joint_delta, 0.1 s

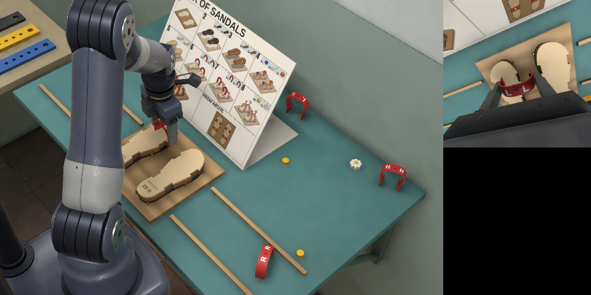R joints -35 34 99 0 47 40, 395 230 80, 0 0 -100, -9 -100 0, 67. Torso joints 481. Base. Camera -180 -645 1176, 44 50 -75, 76 -65 0

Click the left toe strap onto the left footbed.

R460521483508493486491 B500500500
